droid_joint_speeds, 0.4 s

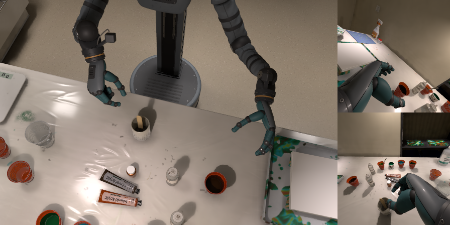R joints 54 15 -24 101 39 -92 63, 540 -18 969, 5 62 -78, 99 -16 -6, 12, tips 15 27 123, 16 64 124, 7 44 73, -10 41 65, -21 39 59. L joints 13 31 26 96 47 -51 56, 554 401 914, 76 -54 -36, -58 -81 -1, 86, tips 15 4 124, 21 -97 126, 4 -97 125, -12 -98 122, -28 -98 106. Torso joints 632. Camera 937 224 1798, -42 -9 -90, -24 97 2

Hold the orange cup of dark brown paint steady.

[0.25, -0.06, -0.58, -0.18, -0.23, 0.04, -0.04, 0.82, -0.004, -0.028, 0.008, -0.006, 0.027, 0.007, 0.001, 0.000, 0.003, 0.000, 0.001, 0.003, -0.002, 0.001, 0.003, 0.38, -0.15, -0.40, -0.81, -0.13, 0.44, -0.32, 0.11, 0.000, 0.000, 0.000, 0.000, 0.000, 0.000, 0.000, 0.000, 0.000, 0.000, 0.000, 0.000, 0.000, 0.000, 0.000, 0.000]
